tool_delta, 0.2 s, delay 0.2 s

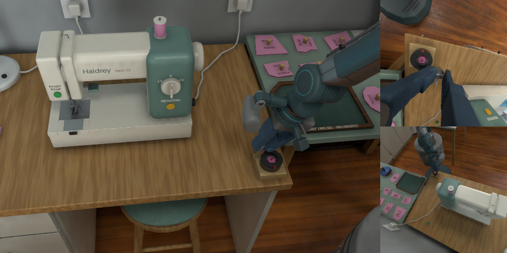R 202 721 550, -29 95 12, -96 -28 -8, 17. Camera 833, 3 77 64, 100 -4 0

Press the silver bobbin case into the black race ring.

R503464499497504492493
